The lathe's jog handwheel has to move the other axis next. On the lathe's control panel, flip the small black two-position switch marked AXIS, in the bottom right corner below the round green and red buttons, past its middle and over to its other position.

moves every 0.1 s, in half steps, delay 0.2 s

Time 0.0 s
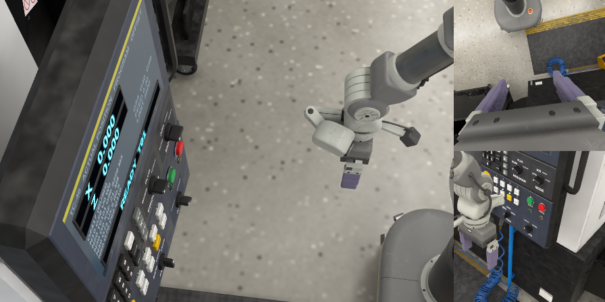C562 R540800404500600500487500401094e594676401

hold
R494504499504500505500
R485514497510498510500
R475526494518496519500
R463536491524494524500
R456540489529492531500
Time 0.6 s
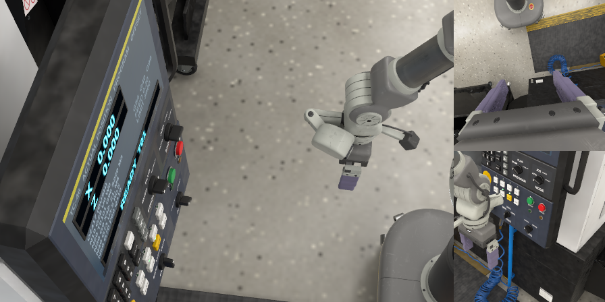C562 R537802404494600505487505401094e592677398

R452542487530490532500
R452542487530488532500
R452540487530488532500
R447538488530486535500
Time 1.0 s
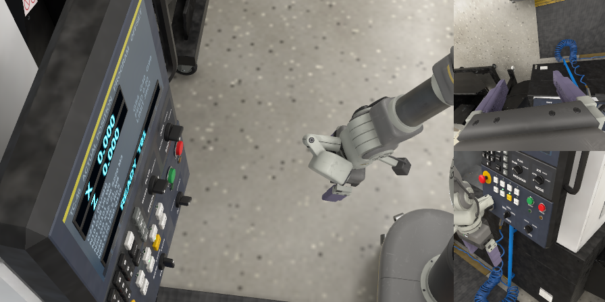C562 R529810402476595522491520402094e587682381

R447536488530486535500
R447534488530484535500
R446532489530484535500
R445532488530482535500
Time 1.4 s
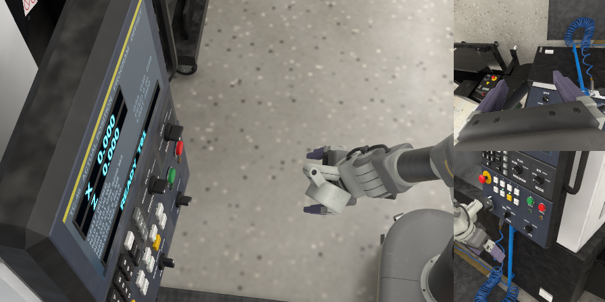C562 R520817399455583534493535407094e587700351

R445532488528482536500
R443532486527480535500
R443530486526480536500
R443528489526478536500
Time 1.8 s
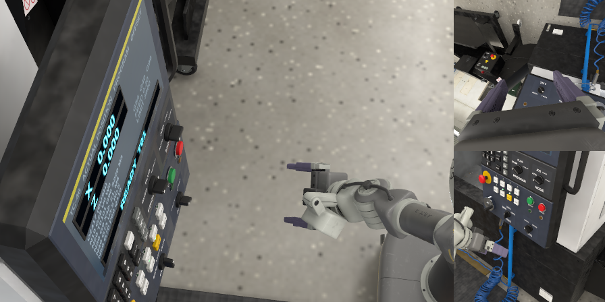C562 R508824397433562541494551414094e593730327

R443526489526478536500
R443526489523478536500
R441524490523478536500
R440522491521478537500
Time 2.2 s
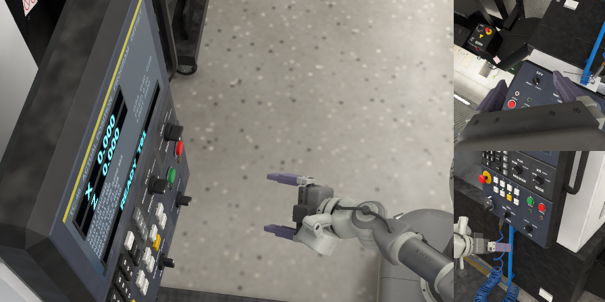C562 R499828395419543539493560420094e601765319

R438518493521476537500e541692549
R438514495518476536500e524666563
R438510498518474536500e489610557
R447506501515478532500e463558544
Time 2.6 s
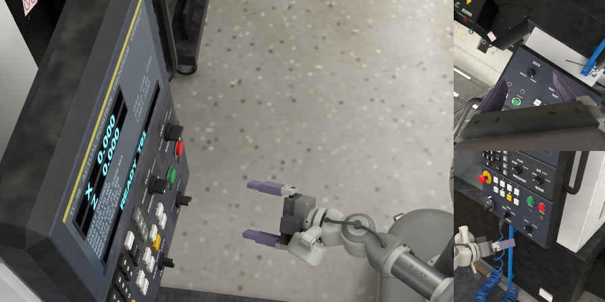C562 R488832393407519531489568427094e608798326

R460498504511484527500e457522529
R478496504e470508516
R490496503503496508500e483504508
Re494502502
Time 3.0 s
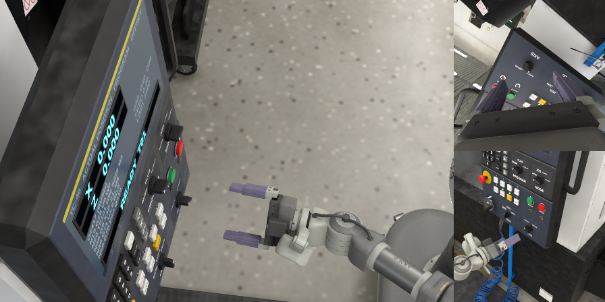C562 R479832393402501521485571431094e602806332

hold
hold
R476500509500500500460e464480506
R451502515500498500460e426460512
R423502522500498500460e396446523
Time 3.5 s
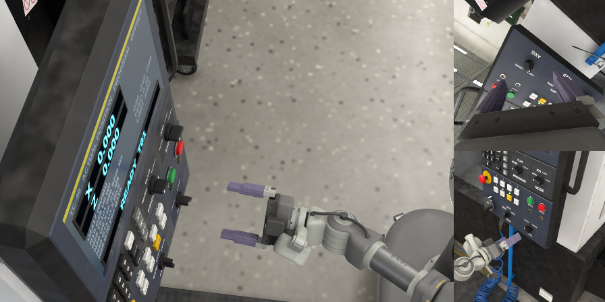C562 R479832393402500521485571431094e600805332

R416502523e393446533
R422498520500498500460e400446538
R437498517500498500480e420454535
R457498511e444464526
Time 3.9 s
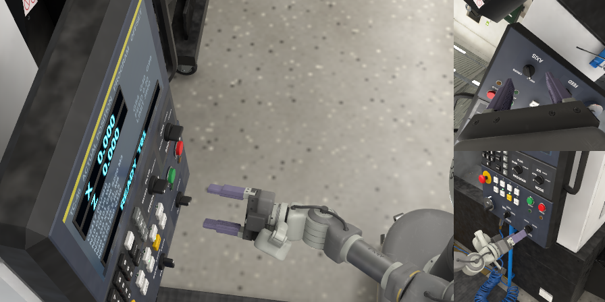C562 R466833397402500521485571431050e581796337

R475498504e467474516
R488498501e479478509
Re484480505
hold
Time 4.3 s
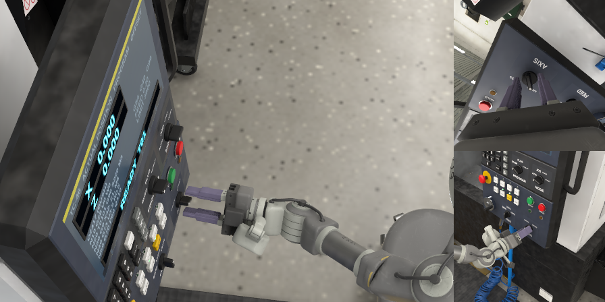C562 R458832398402499520486571431035e573791341

hold
hold
R500500500498500501464
Re494492502
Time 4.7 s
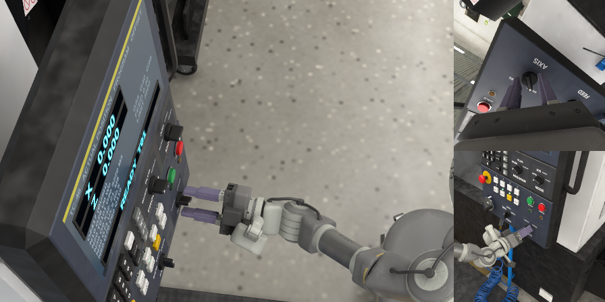C562 R458832398402500520486571431035e572789341

hold
R500498500
hold
hold
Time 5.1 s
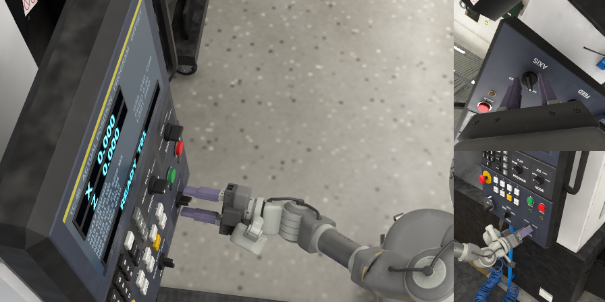C562 R458832398402499520485570431011e571788341

R500500500
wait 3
R500500500474500505500
R500500500445500510500
R500500500412500518500
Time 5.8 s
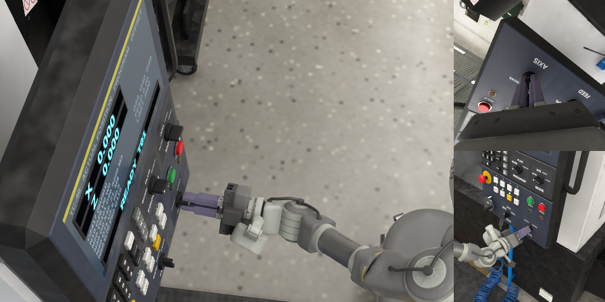C562 R458832398402499520485568428009e571787342

R500500500393500523500
R500500500380500525500
R500500500377500525500e453434537
R500500500379500524500
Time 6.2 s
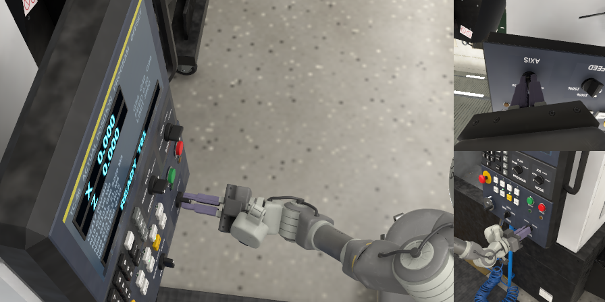C562 R458832398402499520480510403009e563776345

R500500500386500523500
R500500500408498519500e472460532
R500500500434498513500
R500500500464498506500
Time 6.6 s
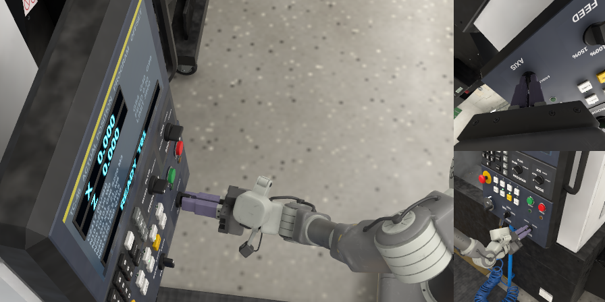C562 R458832398402499521485437424009e556767352

hold
hold
hold
R500500500499498498519
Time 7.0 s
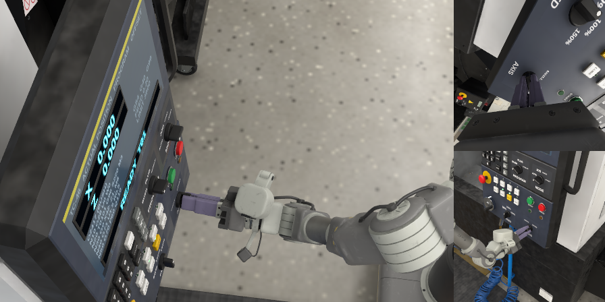C562 R458832398402499521486429431009e555765354

hold
hold
hold
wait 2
R504498499500500500540
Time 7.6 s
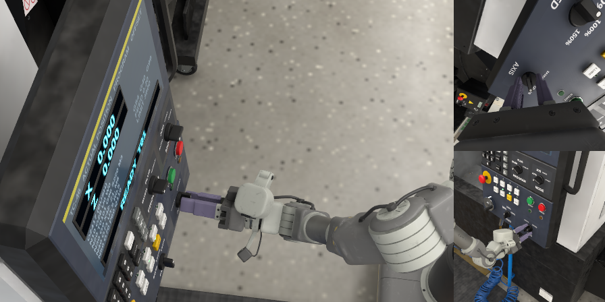C562 R458832398402500520486429431028e554765354

R519498495500500500540
R541500491500500500540
R569500484500500500526
R591500480
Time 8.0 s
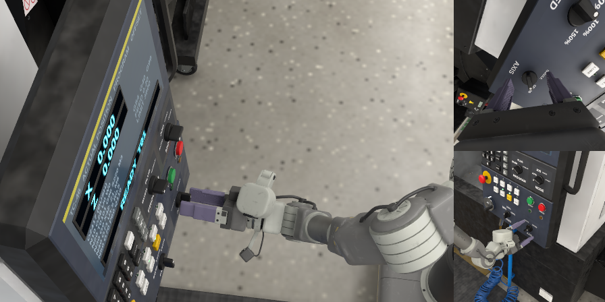C562 R461832398402500520486429431068e555764352

R602500478
R602500478
R586500481e535496460
R566500484e531500465
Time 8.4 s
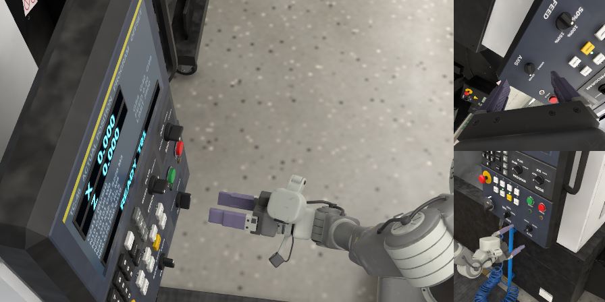C562 R481832394402500520486429431094e561761345

R538500490
hold
hold
hold
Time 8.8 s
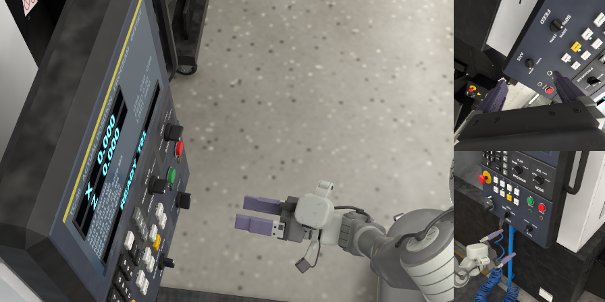C562 R487832392402500520486429431094e565760341

hold
hold
hold
hold
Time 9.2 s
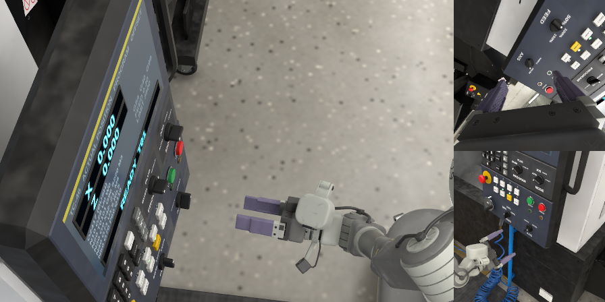C562 R487833392402500520486429431094e565761341

hold
hold
hold
hold
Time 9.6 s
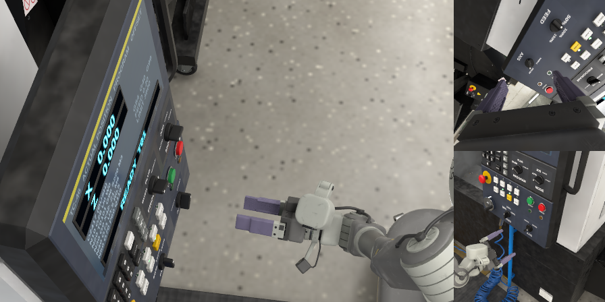C562 R487833392402500520486429431094e565761341

done
